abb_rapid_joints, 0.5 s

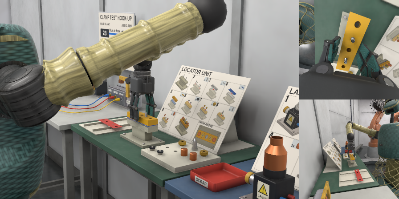R joints 116 23 63 109 110 68 -4, 657 32 108, -1 0 -100, 98 -17 -1, 58. Torso joints 575. Camera -411 -1201 520, 65 73 -21, 74 -67 0
MoveAbsJ [116.4,23.3,63.0,109.0,109.5,68.3,-4.0], vmax, fine, tool0;
g_MoveTo 57.9;
Set_torso [574.5];

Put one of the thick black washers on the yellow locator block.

MoveAbsJ [118.6,24.1,64.5,108.8,112.1,70.6,-5.0], vmax, fine, tool0;
g_MoveTo 37.9;
